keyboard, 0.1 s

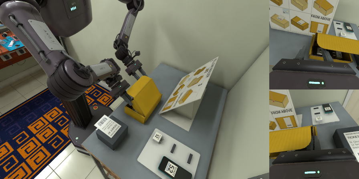R 9 570 440, 67 57 -47, -59 4 -80, 2. L 86 551 616, 68 58 -44, -50 -7 -86, 54. Base. Camera 682, 4 72 69, 100 -5 0

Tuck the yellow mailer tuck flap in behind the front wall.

R> x2 L> a7 w3 k2 q2 j2
